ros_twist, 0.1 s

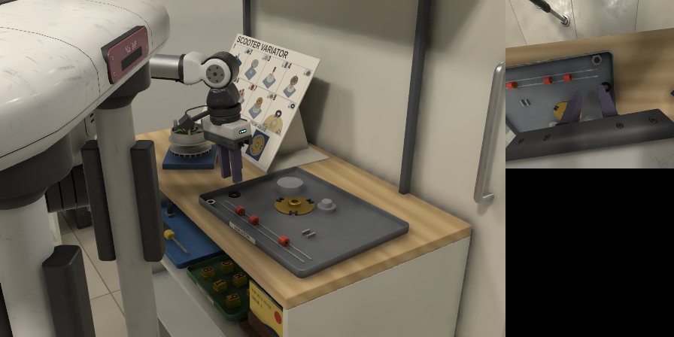R 529 -246 74, -4 -8 -100, 73 68 -8, 30. Base. Camera -541 -380 558, 91 8 -40, 8 -100 -1

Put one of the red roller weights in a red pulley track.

twist: {linear: {x: -0.115, y: -0.071, z: -0.057}, angular: {x: 0.21, y: -0.11, z: -0.15}}
gripper: {position: 0.030}
cmd_vel: {linear: {x: 0.000, y: 0.000}, angular: {z: 0.00}}
